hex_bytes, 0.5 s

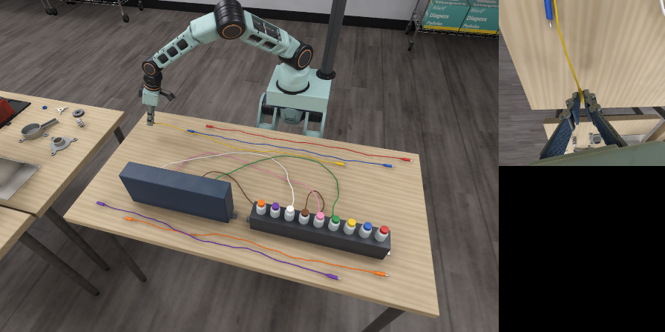R -465 841 1012, -31 95 -1, 3 0 -100, 11. Base. Camera 936, -2 75 66, 100 3 0

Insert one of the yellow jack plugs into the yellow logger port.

AFFC4F6DD6AD8203CEFFF800800800
